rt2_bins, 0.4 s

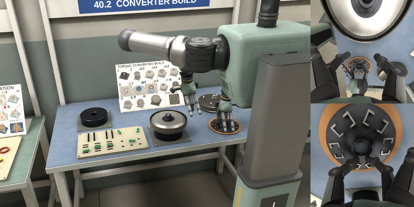R 390 -41 9, -2 13 -99, -100 0 3, 13, tips 0 -16 145, 23 102 129, 0 15 147, -23 103 129. L 395 149 139, 0 -10 -100, 100 0 0, 59, tips 0 39 145, 23 -103 129, 0 -37 147, -23 -102 130. Base. Camera -803 591 827, 86 -19 -47, -22 -97 -2

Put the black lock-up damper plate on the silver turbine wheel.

0 128 130 134 128 128 128 214 128 123 128 128 128 128 128 133 128 128 128 128 128 117 127 128 128 128 136 128 128 128 128 128 128 128 128 128 128 128 128 128 128 128
